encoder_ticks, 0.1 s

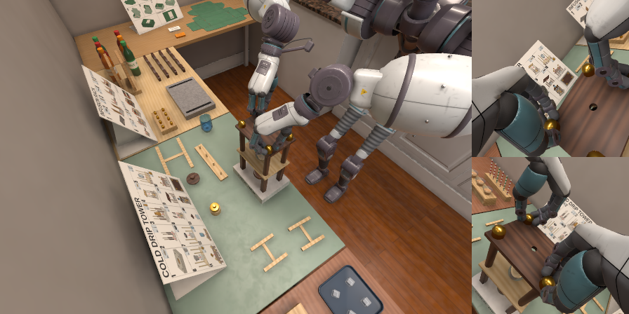R joints 142 50 -112 121 74 -58 58, 673 -108 331, -1 1 -100, 94 34 -1, 15, tips 21 40 153, 34 76 154, 9 75 154. L joints 136 38 -109 105 81 -52 42, 758 29 328, 0 2 -100, -86 51 1, 15, tips 22 -40 152, 34 -75 154, 8 -76 153. Torso joints 468. Base. Camera 1063 317 861, -31 -49 -82, -81 58 -4
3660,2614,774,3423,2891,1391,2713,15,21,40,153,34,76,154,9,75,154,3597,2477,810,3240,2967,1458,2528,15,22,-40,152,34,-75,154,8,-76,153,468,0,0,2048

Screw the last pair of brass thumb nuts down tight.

3664,2570,775,3439,2827,1261,2962,0,25,60,146,32,66,151,9,67,150,3548,2497,863,3190,3123,1494,2200,0,23,-66,143,31,-61,149,8,-64,148,468,0,0,2048
